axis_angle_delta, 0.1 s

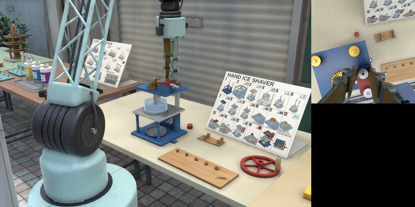R 233 -639 311, 0 0 -100, -92 39 0, 32. Base. Camera -679 415 686, 65 -68 -35, -73 -68 -3

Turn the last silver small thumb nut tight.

rotation: 0.00 0.00 1.00 20.5
base: 0.0 0.0 0.0
